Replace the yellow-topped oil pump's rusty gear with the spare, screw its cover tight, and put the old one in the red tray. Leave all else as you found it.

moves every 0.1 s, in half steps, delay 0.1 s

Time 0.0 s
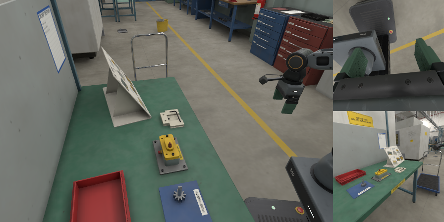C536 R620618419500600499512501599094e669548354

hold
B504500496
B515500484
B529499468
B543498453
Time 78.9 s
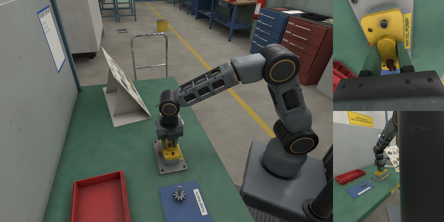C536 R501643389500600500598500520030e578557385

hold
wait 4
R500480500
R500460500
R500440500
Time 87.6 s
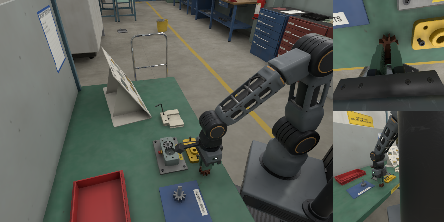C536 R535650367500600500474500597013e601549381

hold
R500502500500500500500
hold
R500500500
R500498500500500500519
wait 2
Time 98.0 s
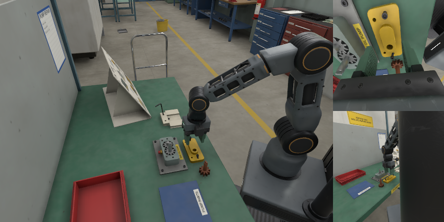C536 R527643394500600500598500520050e599549386

R500548500
R500552500
R500542500
R500524500
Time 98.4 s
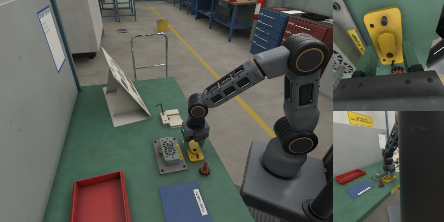C536 R527651394500600500598500520050e595550386

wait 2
R500498500500500500460
R500500500500500500460
R500500500500500500460
hold
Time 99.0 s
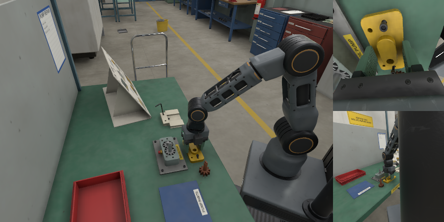C536 R527654394500600500598500520050e593551386

hold
R500500500500500500460
R500500500500500500466
hold
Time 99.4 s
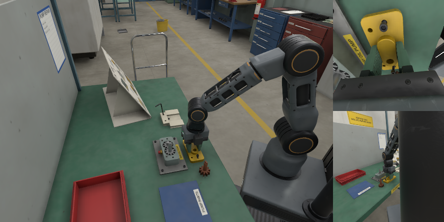C536 R527654394500600500598500520030e593551386

hold
hold
R500472500
R500440500
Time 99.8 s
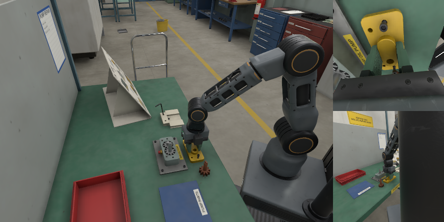C536 R527654394500600500598500520030e593551386

R497406499
R487390499
R453402489
R417434481
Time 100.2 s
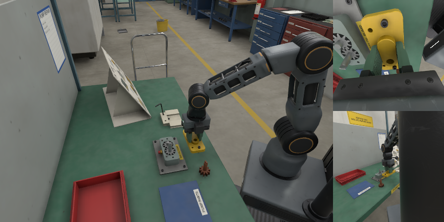C536 R526637394500600500598500520030e601549385

R398468477
R403492481
R432510486
R461520491
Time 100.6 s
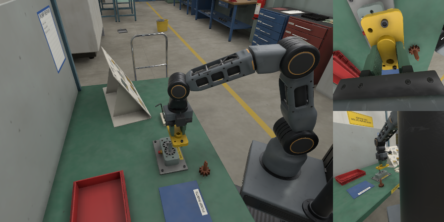C536 R507628390501600500598499520030e587553385

R486514497
hold
R500500500
hold
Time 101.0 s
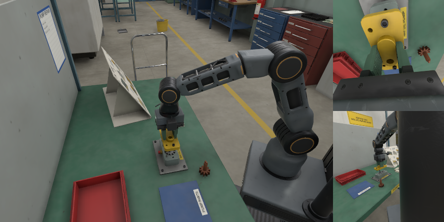C536 R501631389500600500598500520030e582555385

hold
R500502500
R501508502
R501512502
R500510500
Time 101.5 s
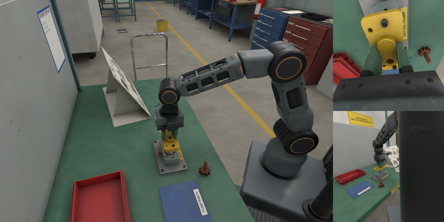C536 R501632389500600500598500520030e582555385

R500508500
R500510500
R500510500
R500510500
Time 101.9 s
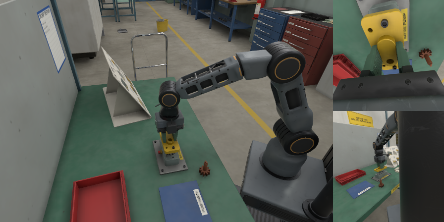C536 R501635389500600500598500520030e581556385

R500510500
R500512500
R500510500
R500510500
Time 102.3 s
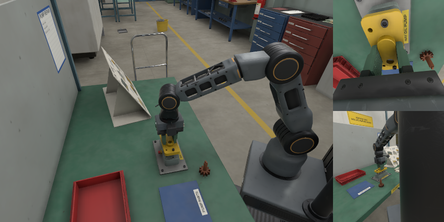C536 R501638389500600500598500520030e580556385

R500510500
R500510500
R500508500
R500510500
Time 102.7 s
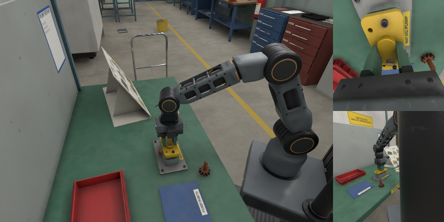C536 R501640389500600500598500520030e579557385

R500510500
R501510502
R500510500500500500500
R500508500
